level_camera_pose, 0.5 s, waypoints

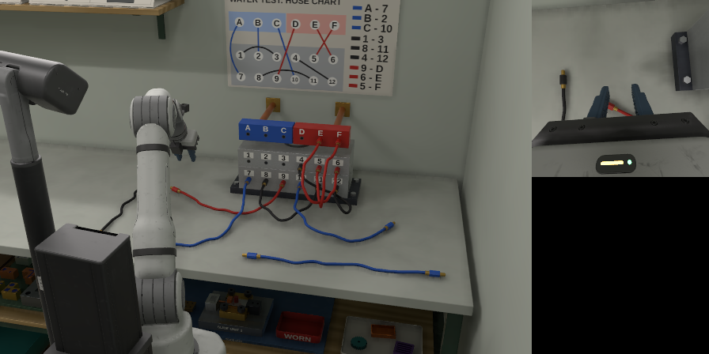R -264 771 1748, 11 85 51, 98 0 -20, 36. Base. Camera 1739, 0 44 90, 100 1 0
R434693687511585551598500480036 B500500500

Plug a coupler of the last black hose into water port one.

R400710706510585551598500480036
